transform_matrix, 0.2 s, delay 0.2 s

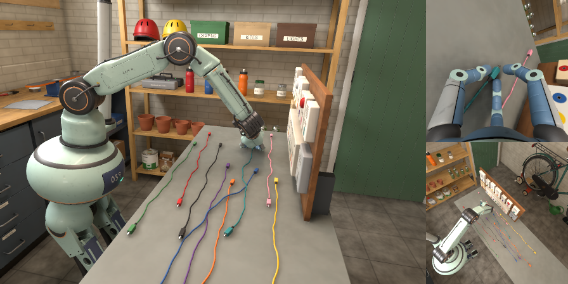R 556 318 20, 2 79 -62, 88 27 38, 25, tips 0 -20 147, 18 10 146, -18 10 146. Base. Camera 621 -855 477, -19 91 -36, 98 22 3
matrix: -0.470 0.883 0.023 0.556 0.552 0.273 0.787 0.318 0.689 0.383 -0.616 0.020; gripper: 0.025; thumb: 0.000 -0.020 0.147; index: 0.018 0.010 0.146; middle: -0.018 0.010 0.146
base: 0.000 0.000 0.000

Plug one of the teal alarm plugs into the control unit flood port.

matrix: -0.470 0.882 0.024 0.556 0.553 0.273 0.787 0.319 0.688 0.383 -0.617 0.018; gripper: 0.017; thumb: 0.000 -0.016 0.146; index: 0.015 0.008 0.146; middle: -0.015 0.008 0.146
